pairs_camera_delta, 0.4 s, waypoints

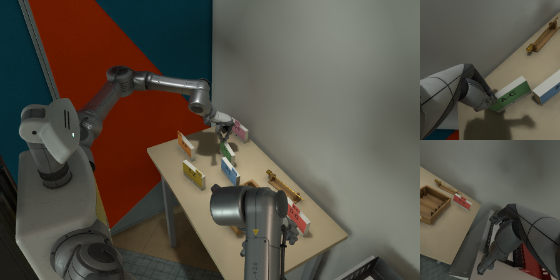R 137 252 810, -1 78 63, 92 -24 31, 104, tips 9 -10 133, 25 112 135, 7 113 135, -11 113 131. L 62 -5 1432, 0 78 63, -94 21 -27, 0, tips 17 -43 134, 18 -56 135, 7 -48 76, -11 -44 67. Base. Camera 995, 1 -78 -63

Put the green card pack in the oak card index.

R: position x=+0 y=+0 z=+0 rotation rx=+0.0 ry=+0.0 rz=+0.0 | L: position x=+0 y=-36 z=-32 rotation rx=-0.1 ry=-0.6 rz=-0.1 thumb thumb_x=+4 thumb_y=-31 thumb_z=-16 index index_x=+7 index_y=+31 index_z=-18 middle middle_x=+0 middle_y=+0 middle_z=-5 ring ring_x=+0 ring_y=-1 ring_z=-5 | base forward=+0 left=+0 turn_left=+0.0
